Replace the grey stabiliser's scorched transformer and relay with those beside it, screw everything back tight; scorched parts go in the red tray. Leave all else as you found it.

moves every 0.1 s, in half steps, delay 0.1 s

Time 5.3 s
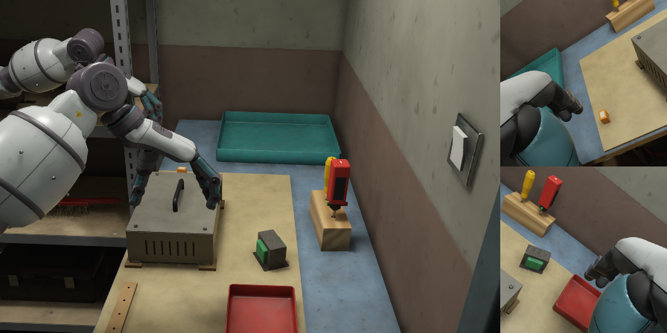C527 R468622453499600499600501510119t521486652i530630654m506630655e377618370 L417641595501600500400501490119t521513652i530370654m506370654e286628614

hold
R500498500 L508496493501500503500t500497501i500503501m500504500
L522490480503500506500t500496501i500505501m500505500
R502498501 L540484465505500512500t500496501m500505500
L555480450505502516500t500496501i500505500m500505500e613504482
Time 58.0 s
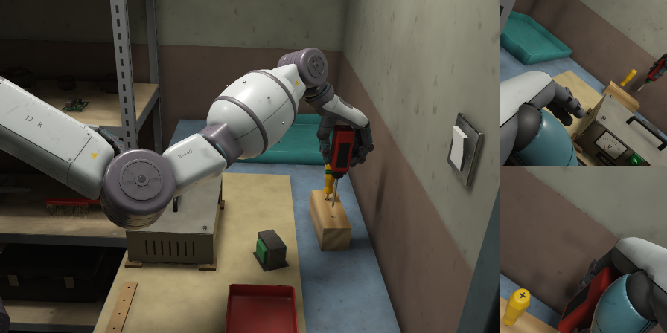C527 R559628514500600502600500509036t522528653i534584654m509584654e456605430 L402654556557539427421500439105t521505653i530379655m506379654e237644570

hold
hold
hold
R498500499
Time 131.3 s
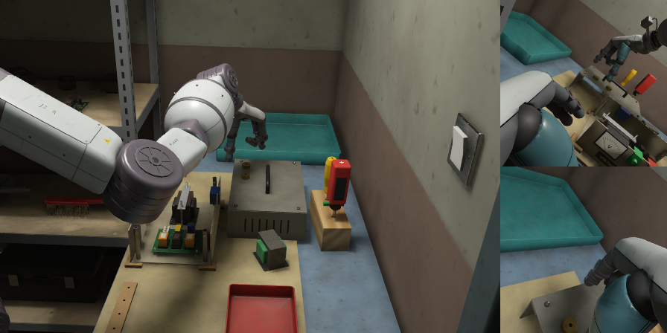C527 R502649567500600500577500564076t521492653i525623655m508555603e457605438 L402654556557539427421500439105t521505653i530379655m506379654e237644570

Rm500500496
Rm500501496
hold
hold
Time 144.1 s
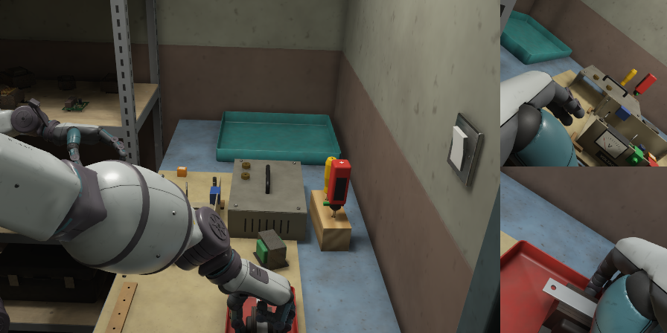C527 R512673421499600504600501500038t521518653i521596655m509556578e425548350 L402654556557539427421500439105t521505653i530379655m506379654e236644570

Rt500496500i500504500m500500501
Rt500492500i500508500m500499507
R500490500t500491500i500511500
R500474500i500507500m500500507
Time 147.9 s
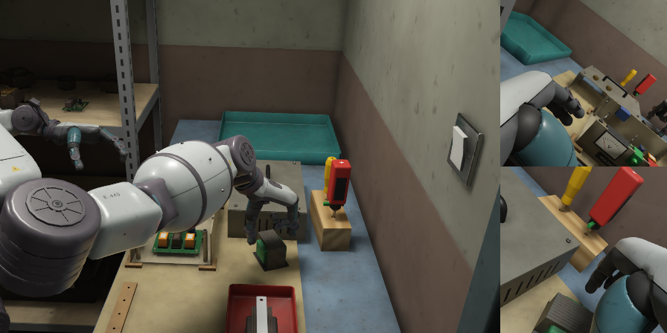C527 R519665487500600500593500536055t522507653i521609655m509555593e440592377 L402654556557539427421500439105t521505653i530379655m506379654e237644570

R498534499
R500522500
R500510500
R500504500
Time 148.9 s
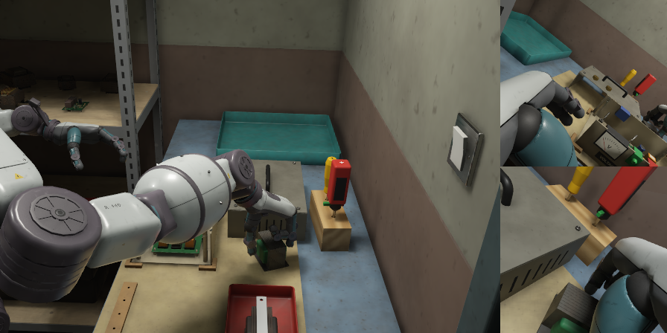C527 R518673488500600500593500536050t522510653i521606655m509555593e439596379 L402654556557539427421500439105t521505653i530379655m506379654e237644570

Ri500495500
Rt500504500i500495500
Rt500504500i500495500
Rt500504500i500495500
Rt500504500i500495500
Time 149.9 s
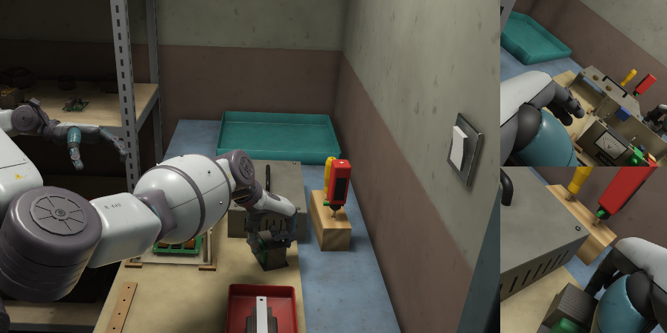C527 R518673488500600500593500536036t521520654i521599655m509555593e439596379 L402654556557539427421500439105t521505653i530379655m506379654e237644570

Rt502530493i504468493m500499496
R500498500t503534492i505466492
R500488500t503536491i505465491m500500496
R500478500m500500496
R500468500m500500496
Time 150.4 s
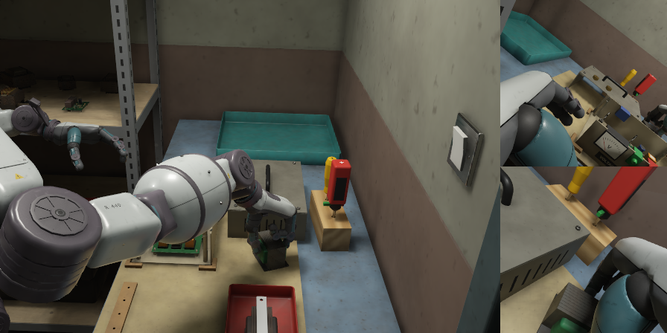C527 R518673488500600500593500536032t521522653i521596654m509554589e439596379 L402654556557539427421500439105t521505653i530379655m506379654e237644570

R500458500m500500496
R497444501e507474492
R499440502m500500496e507472492
R500442500e507474492
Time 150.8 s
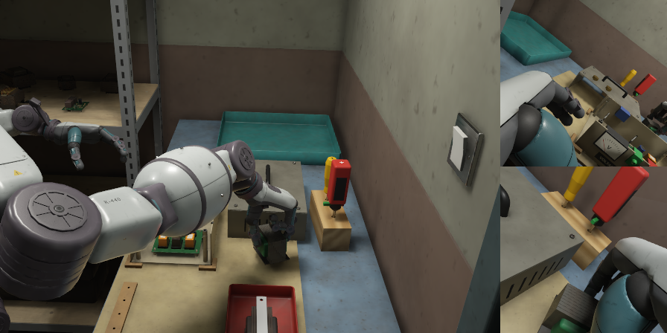C527 R518667488500600500593500536033t521522653i521595654m509554583e439593377 L403654556557539427421500439105t521505653i530379655m506379654e237644570

R497458501m500501497e506482494
R498472499e502490496
Re501494498
hold
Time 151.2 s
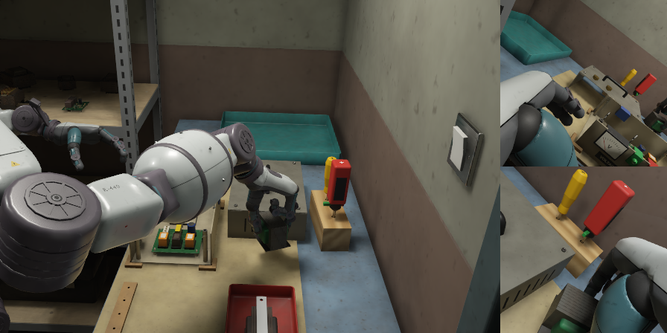C527 R519658488500600500593500536033t521522653i521595654m509555580e440589376 L402654556557539427421500439105t521505653i530379655m506379654e237644570

hold
hold
hold
hold
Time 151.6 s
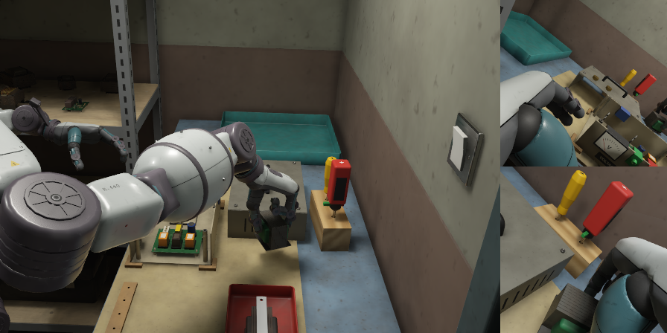C527 R519658488500600500593500536033t521522653i521595654m509555580e440589376 L402654556557539427421500439105t521505653i530379655m506379654e237644570

R497490501 L496500500
hold
hold
hold
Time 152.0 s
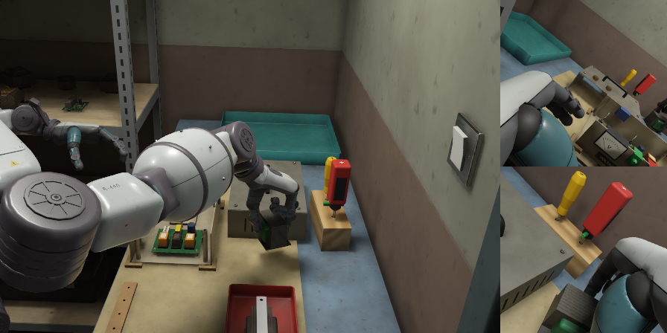C527 R519658488500600500593500536033t521522653i521595654m509555580e440589376 L402654556557539427421500439105t521505653i530379655m506379654e236644570

R491480504
R483466511500502500500
R471448520501506498500
R459440530500508500500
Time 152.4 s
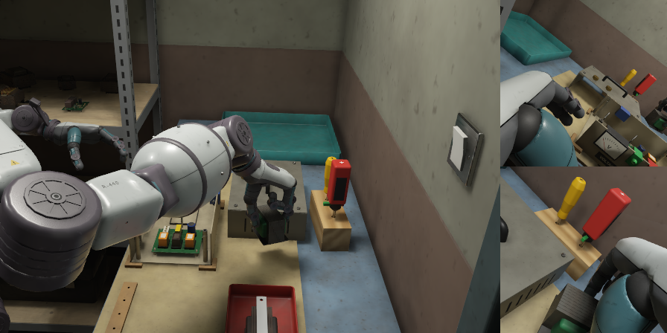C527 R517655489500600500593500535033t521522653i521595654m509555580e440589376 L402654556557539427421500439105t521505653i530379655m506379654e236644570

R440446542502510501500
R425460553502514501500e511520526
R414476560502516501500e513534539
R415482563500516500500e513544551
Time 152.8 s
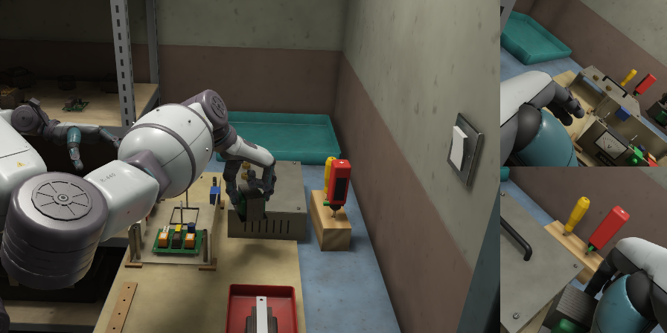C527 R505646497500600501596500528033t521522653i521595654m509555580e442591379 L402654556557539427421500439105t521505653i530379655m506379654e236644570

R413488562499516502500e511550559
R412490564501516503500e510552565
R412494564501516503500e509556571
R412496564502516501500e507558579
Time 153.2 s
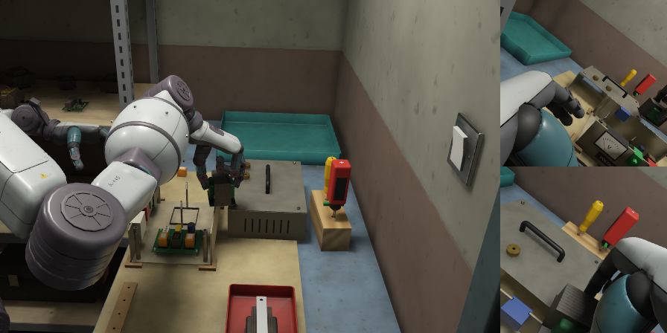C527 R485645512500600503599500514033t521522653i521595654m509555580e444601391 L402654556557539427421500439105t521505653i530379655m506379654e237644570

R415494563500516500500e506558585
R416496561499516502500e501556590
R427504553499514502500e496550578
R443516542500510500500e492540560
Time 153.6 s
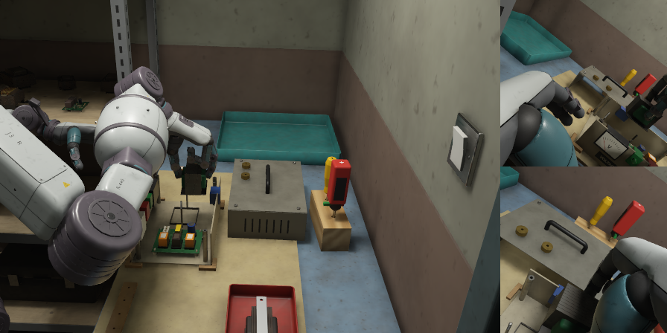C527 R467645525500600503600500502033t521522653i521595654m509555580e444614408 L402654556557539427421500439105t521505653i530379655m506379654e236644570

R467538523500506500500e487530527 L498502499
R489552508e485520503
R499556497e485514490
R499556497e485514490
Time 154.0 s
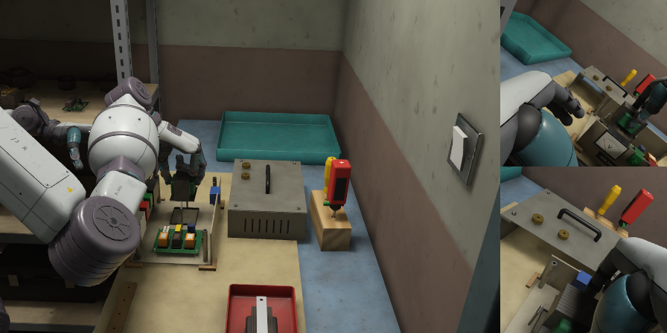C527 R462655530500600503600500498033t521522653i521595654m509555580e441621415 L402654556557539427421500439105t521505653i530379655m506379654e236644570

R498544499e489510491
R499524502e491506495
R498508499e495502497
Re501500498
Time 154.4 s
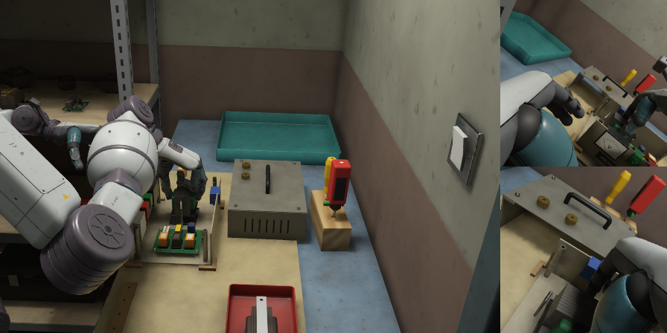C527 R462665530500600503600500498033t521522653i521595654m509555580e438624414 L402654556557539427421500439105t521505653i530379655m506379654e237644570

hold
hold
hold
hold
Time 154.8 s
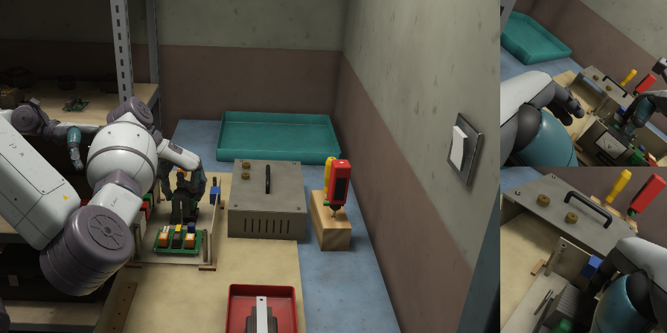C527 R462665529500600503600500498033t521522653i521595654m509555580e438624413 L402654556557539427421500439105t521505653i530379655m506379654e236644570

R500502500
R500512500502500501500
R498514499
R500510500
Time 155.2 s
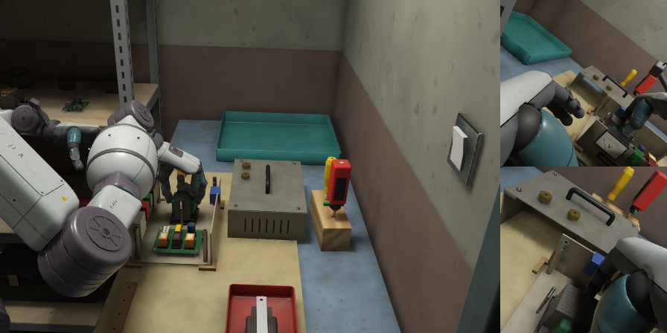C527 R461668529499600504600501498033t521522653i521595654m509555580e438624413 L402654556556539427421500439105t521505653i530379655m506379654e236644570

R499506502
R497506501
R498506499
R498506499
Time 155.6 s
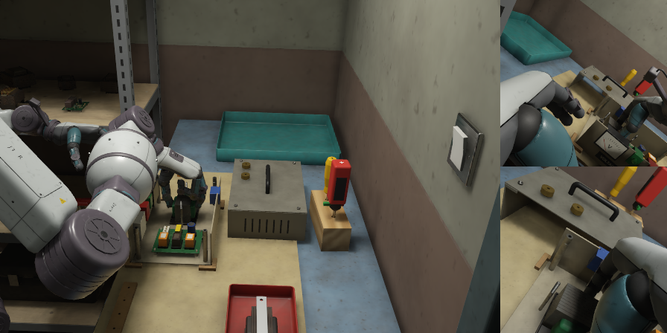C527 R462671530499600504600501498033t521522653i521595654m509555580e436625413 L402654556557539427421500439105t521505653i530379655m506379654e236644570

hold
hold
hold
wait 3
L503496499
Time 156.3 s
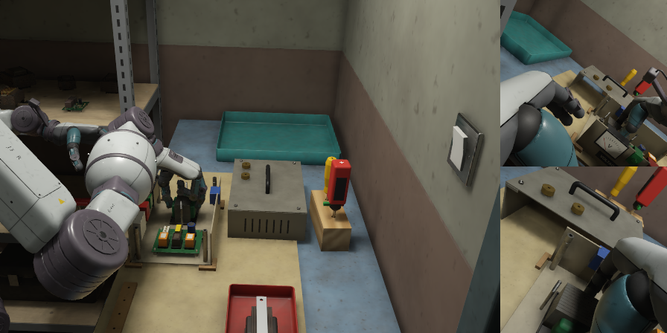C527 R461671530499600504600501498033t521522653i521595654m509555580e436626413 L402654556557539427421500439105t521505653i530379655m506379654e236644570

hold
hold
L502498501
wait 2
R501508498t501518497i502482498
Rt500501500i500499500
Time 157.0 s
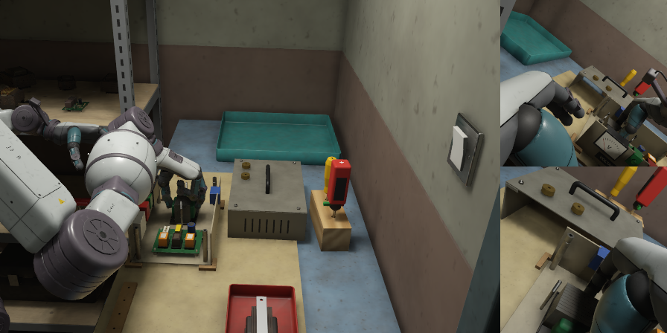C527 R461671530499600504600501498033t521522653i521595654m509555580e436626413 L402654556557539427421500439105t521505653i530379655m506379654e237644570

Rt500499500i500501500
hold
R501504498t500499500i501500500
Ri500501500
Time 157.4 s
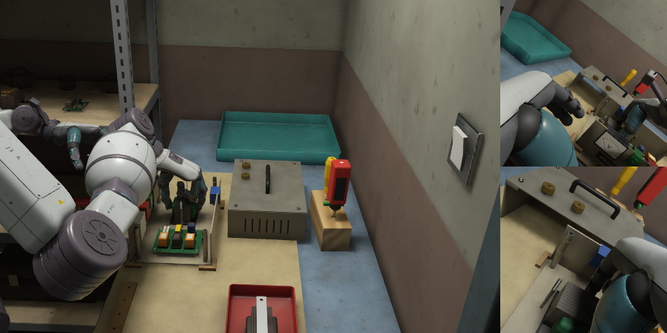C527 R461672530499600504600501498036t521520653i521598654m509555580e436626412 L402654556556539427421500439105t521505653i530379655m506379654e237644570

Rt500496500i500504500m500500501
R500496500t500490499i500509500m500499506e504492500
R500482500t500489499i500511500m500500507e509488500
R501462503t500493500i500507500m500500507 L500500500
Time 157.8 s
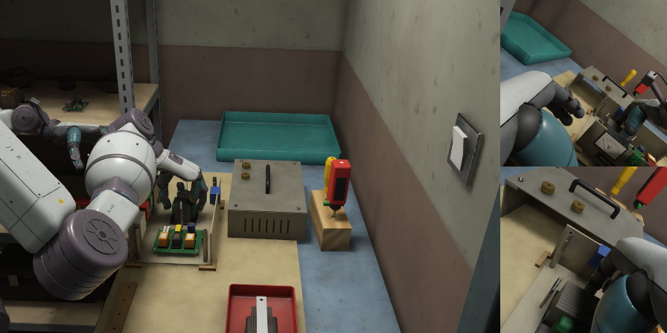C527 R461672529499600504600501498042t521516653i521602654m509555581e436625412 L402653556557539427421500439105t521505653i530379655m506379654e237644570

R499450502i500501500m500500507
R499438502m500500506
R500430500m500500504
R499428502m500500502e523480513
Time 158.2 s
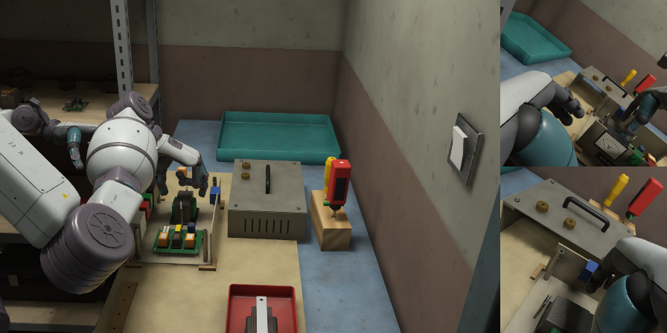C527 R461660530500600505600500498052t521509653i521607654m509554591e439623413 L402653556557539427421500439105t521505653i530379655m506379654e237644570

R499440502
R502456501
R500478500
hold
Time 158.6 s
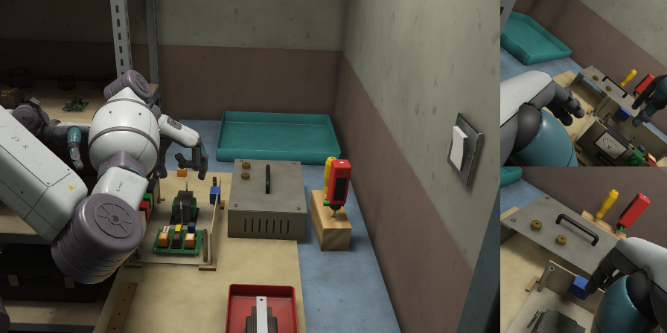C527 R461649530499600504600501498052t521509653i521607654m509554593e442620416 L402654556557539427421500439105t521505653i530379655m506379654e237644570

hold
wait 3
R502502501 L500502500
hold
R500502500
